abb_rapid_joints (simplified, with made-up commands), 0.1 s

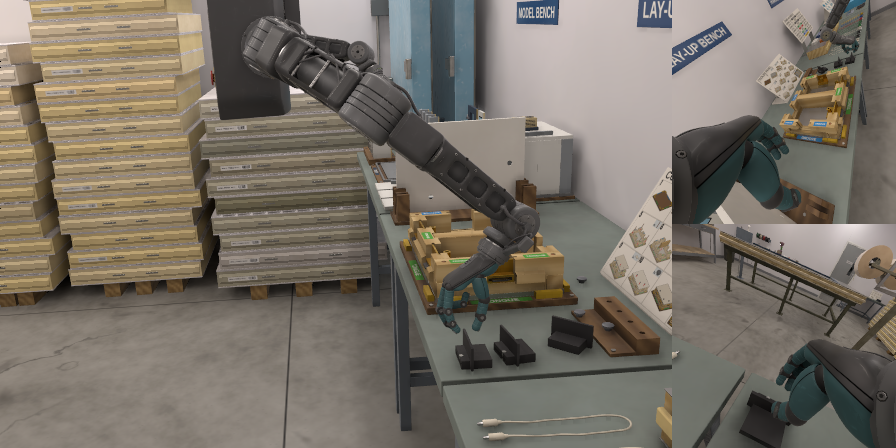R joints 56 62 -98 68 90 -88 -160, 340 -555 78, -3 -21 -98, -99 16 0, 24, tips 15 28 124, 24 66 125, 6 67 125, -10 40 66. L joints 66 95 -77 125 102 -45 -27, 412 334 345, 0 0 -100, -64 77 0, 53, tips 15 -13 124, 23 -80 125, 6 -81 126, -10 -40 66. Torso joints 547. Base. Camera -64 -1671 657, 14 94 -30, 98 -16 -6
T_ROB_R: MoveAbsJ [56.2,61.9,-98.3,67.8,89.7,-87.5,-159.7], v10, fine, tool0;
T_ROB_R: g_MoveTo 23.6;
T_ROB_R: Set_thumb [14.9,27.6,123.9];
T_ROB_R: Set_index [24.0,65.8,125.0];
T_ROB_R: Set_middle [6.1,66.6,125.3];
T_ROB_R: Set_ring [-9.9,40.1,66.3];
T_ROB_L: MoveAbsJ [65.5,95.0,-76.9,125.0,101.6,-45.5,-27.4], v10, fine, tool0;
T_ROB_L: g_MoveTo 52.9;
T_ROB_L: Set_thumb [15.0,-12.7,124.1];
T_ROB_L: Set_index [23.3,-80.5,125.5];
T_ROB_L: Set_middle [6.1,-80.6,125.7];
T_ROB_L: Set_ring [-9.9,-40.0,65.9];
Set_torso [547.1];
Set_base [0.0,0.0,0.0];

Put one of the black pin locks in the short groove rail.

T_ROB_R: MoveAbsJ [56.0,61.6,-98.3,67.3,89.4,-87.3,-160.1], v30, fine, tool0;
T_ROB_R: Set_thumb [15.0,27.4,123.9];
T_ROB_R: Set_middle [6.1,66.8,125.3];
T_ROB_R: Set_ring [-9.9,40.1,65.7];
T_ROB_L: g_MoveTo 52.4;
T_ROB_L: Set_thumb [15.2,-12.3,124.1];
T_ROB_L: Set_index [23.3,-80.3,125.5];
T_ROB_L: Set_middle [6.2,-80.4,125.7];
T_ROB_L: Set_ring [-9.9,-40.0,66.0];
Set_base [0.1,-0.1,0.0];
